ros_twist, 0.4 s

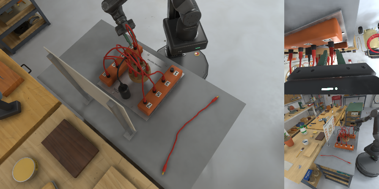R 207 -379 105, 80 31 -51, -36 93 0, 28. Base. Camera 970 -370 981, -43 -2 -90, 17 98 -10

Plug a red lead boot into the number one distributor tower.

twist: {linear: {x: -0.077, y: 0.068, z: 0.050}, angular: {x: -0.20, y: 0.06, z: 0.19}}
gripper: {position: 0.028}
cmd_vel: {linear: {x: 0.000, y: 0.000}, angular: {z: 0.000}}
